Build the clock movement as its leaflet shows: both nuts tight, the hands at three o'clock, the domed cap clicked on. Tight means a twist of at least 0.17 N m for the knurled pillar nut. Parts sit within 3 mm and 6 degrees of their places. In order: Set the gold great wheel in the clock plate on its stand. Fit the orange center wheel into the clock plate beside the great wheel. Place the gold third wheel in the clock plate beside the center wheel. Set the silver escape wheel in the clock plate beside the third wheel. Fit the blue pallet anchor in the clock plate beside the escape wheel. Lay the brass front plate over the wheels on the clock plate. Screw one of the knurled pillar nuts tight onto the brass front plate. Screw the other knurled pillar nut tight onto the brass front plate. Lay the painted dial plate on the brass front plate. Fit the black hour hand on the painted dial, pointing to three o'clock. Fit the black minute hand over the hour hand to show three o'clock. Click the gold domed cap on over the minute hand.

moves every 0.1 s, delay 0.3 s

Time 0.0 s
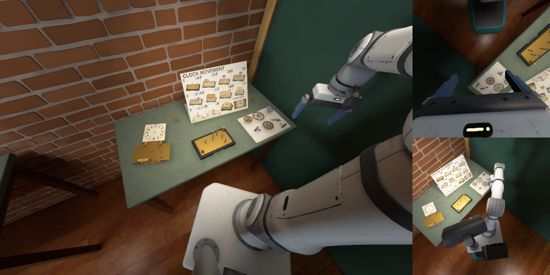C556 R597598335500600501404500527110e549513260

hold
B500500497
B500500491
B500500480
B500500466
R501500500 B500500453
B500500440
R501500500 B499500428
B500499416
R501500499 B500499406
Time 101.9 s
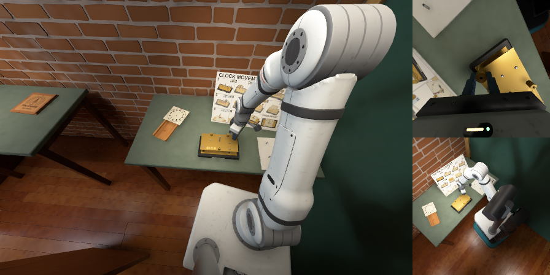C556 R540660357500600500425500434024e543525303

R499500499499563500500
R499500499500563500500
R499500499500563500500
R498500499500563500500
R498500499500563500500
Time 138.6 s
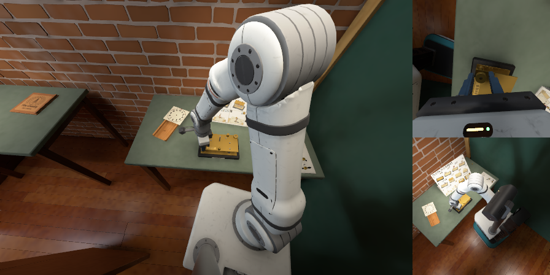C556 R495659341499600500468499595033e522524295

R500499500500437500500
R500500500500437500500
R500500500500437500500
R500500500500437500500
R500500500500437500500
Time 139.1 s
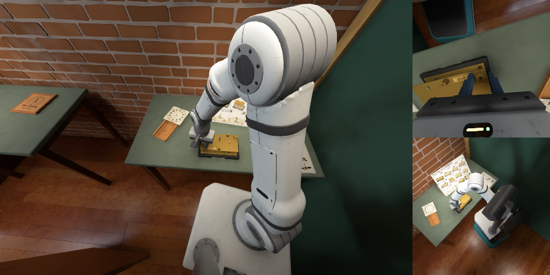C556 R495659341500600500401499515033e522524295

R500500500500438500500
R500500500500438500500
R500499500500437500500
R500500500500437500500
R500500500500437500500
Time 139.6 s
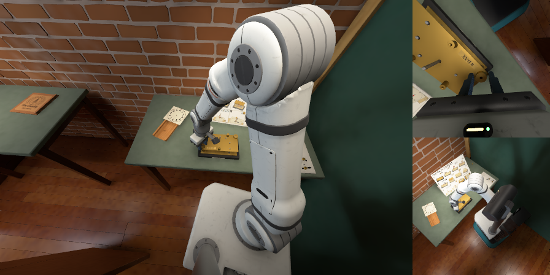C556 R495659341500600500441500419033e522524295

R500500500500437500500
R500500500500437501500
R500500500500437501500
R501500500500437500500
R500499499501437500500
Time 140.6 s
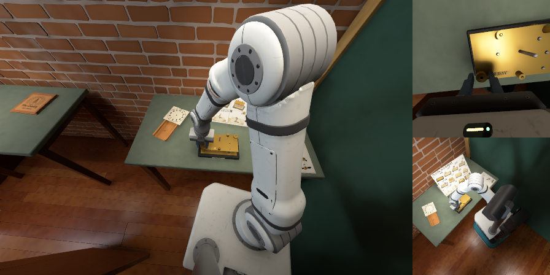C556 R495659341500600500600500500033e522524295

hold
R499500500500501500492
hold
hold
R499500500500524500500
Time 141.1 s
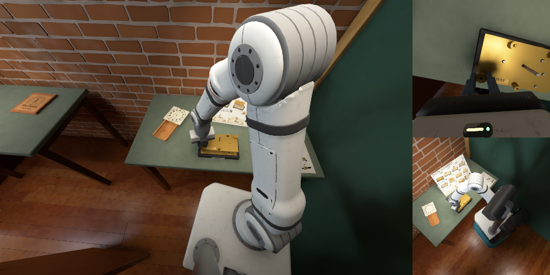C556 R495659341499600500597501523024e522524295

R499500500500549500500
R499500500500562500500
R499500500500563500500
R499500500500564500500
R499500500500564500500
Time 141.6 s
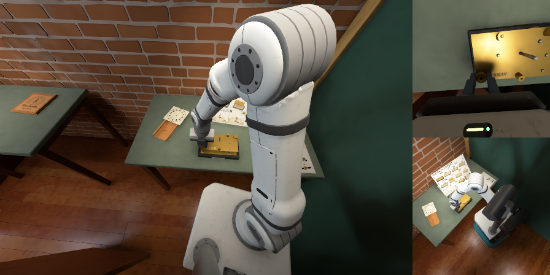C556 R495659341499600500598501481024e522524295

R499500500499564500500
R499500500499564500500
R499500500499564500500
R499500500500564500500
R499500500500564500500
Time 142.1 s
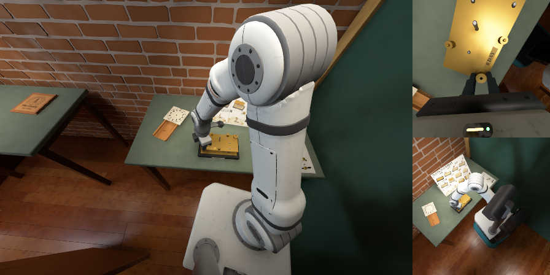C556 R495659341499600500529501404024e522524295

R499500500500564500500
R499500501500564500500
R499500501499564500500
R499500501499564500500
R499500501500564500500
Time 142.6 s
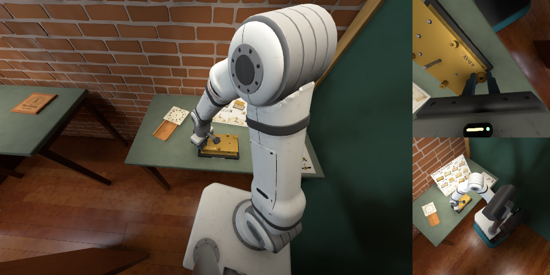C556 R495659341499600501428500431024e522524295

R499500501501564500500
R499500501500564500500
R499500501500564500500
R500500501500564500500
R500500501500564500500
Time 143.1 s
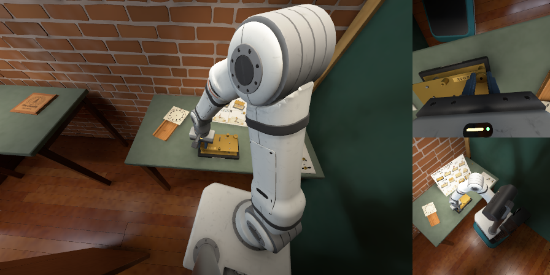C556 R495659341500600500405499533024e522524295

R500500501500564500500
R500500501500563500500
R500500500500563499500
R500500500500563499500
R500500500500559500515
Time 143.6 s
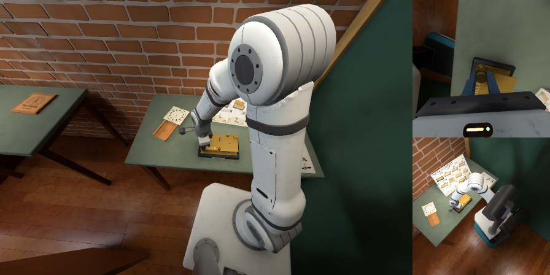C556 R495660341499600500487500599024e522524296

R500500500500539500510
hold
R500500500500503500500
hold
hold
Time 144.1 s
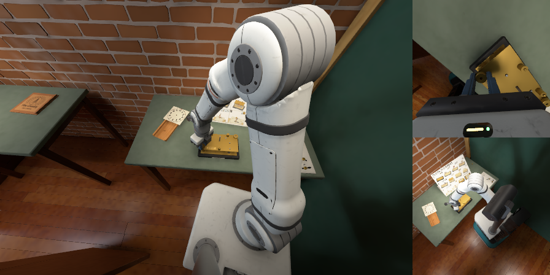C556 R495660341500600500569500573033e522525295

R500500500500475500500
R500500500500451500500
R500500500500438500500
R500500500500437500500
R500500500500437500500
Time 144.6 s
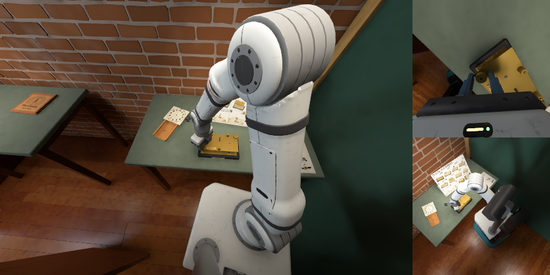C556 R495660341499600500552500585034e522524295

R500500500500437500500
R500500500500437500500
R500500500500437500500
R500499500500437500500
R500499500500437500500
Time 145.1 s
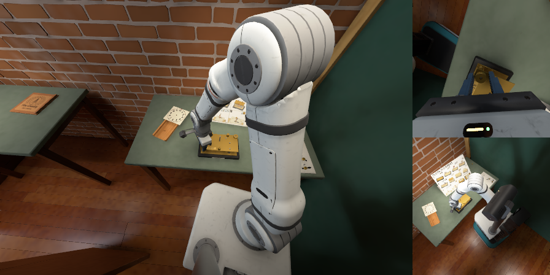C556 R495660341500600501448499586034e522525296

R500500500500437500500
R500500500500437500500
R500500500500437500500
R500500499500437500500
R500500499500437500500
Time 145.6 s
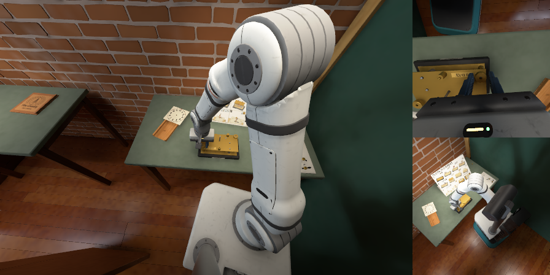C556 R495660341500600501400500493034e522524295

R500500500500437500500
R500499500500437500500
R500500500500437500500
R500500500500437500500
R500500500500437500500
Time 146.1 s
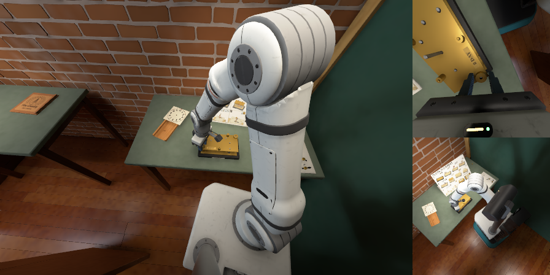C556 R495660341499600500461500408034e522524295

R500500500500437500500
R500500500500437500500
R500500500500437500500
R500499500500437501500
R500499500500437501500
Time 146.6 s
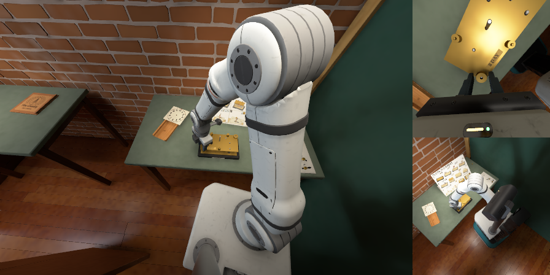C556 R495660341500600500564500423034e522525296

R500500500500442501466
R500500500501462500500
R500500500501484500500
hold
hold
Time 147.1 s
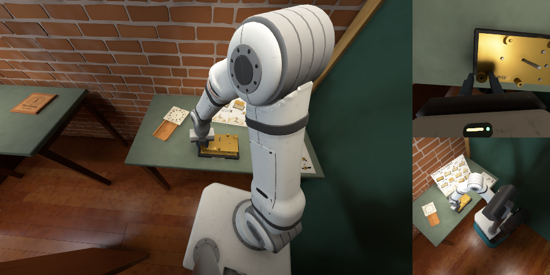C556 R495660341499600500598501520031e522525295

hold
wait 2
R499500500499523500500
R499500500499546500500
R499500500500558500500
R499500500500559500500
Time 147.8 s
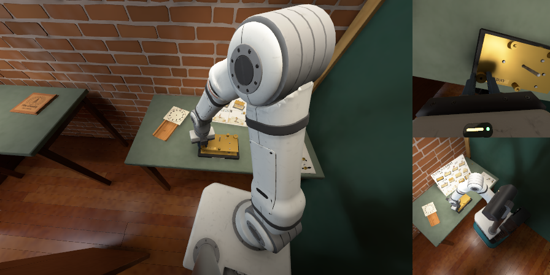C556 R495660341500600501598500522024e522524295

R499500500500560500500
R499500500500560500500
R499500500500560500500
R499500500500559500500
R499500500500560500500
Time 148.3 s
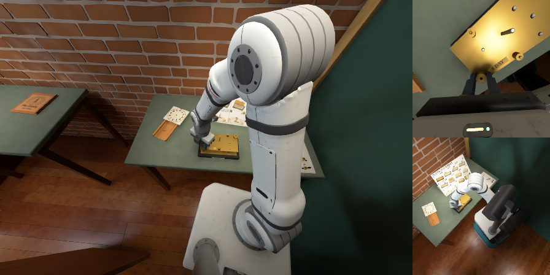C556 R495660341499600500572501431024e522525296

R499500500500560500500
R499500500500560500500
R499500500500559500500
R499500501500559500500
R499500501500560500500
